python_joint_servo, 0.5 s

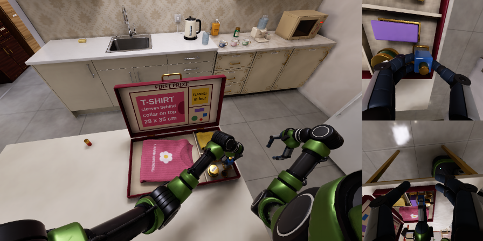R joints 52 18 106 42 -105 147, 428 -522 157, -2 26 -97, -100 -7 0, 50, tips 0 -34 146, 12 33 147, -12 34 147. L joints -52 30 75 26 -67 144, 434 -312 83, 1 -9 -100, 7 -99 9, 30, tips 0 24 145, 12 -23 146, -12 -23 146. Torso joints 616. Base. Head -6 49. Camera 111 -11 819, 65 -6 -75, -10 -100 0
right.servo_j([0.914, 0.316, 1.852, 0.732, -1.831, 2.571])
right.gripper.move(0.050)
right.move_thumb(0.000, -0.034, 0.146)
right.move_index(0.012, 0.033, 0.147)
right.move_middle(-0.012, 0.034, 0.147)
left.servo_j([-0.905, 0.520, 1.305, 0.446, -1.169, 2.510])
left.gripper.move(0.030)
left.move_thumb(0.000, 0.024, 0.145)
left.move_index(0.012, -0.023, 0.146)
left.move_middle(-0.012, -0.023, 0.146)
torso.move(0.616)
base.move(0.000, 0.000, 0.000)
head.move(-0.099, 0.851)

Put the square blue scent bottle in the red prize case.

left.servo_j([-0.906, 0.516, 1.287, 0.450, -1.148, 2.500])
left.gripper.move(0.015)
left.move_thumb(0.000, 0.015, 0.143)
left.move_index(0.012, -0.017, 0.145)
left.move_middle(-0.012, -0.016, 0.144)
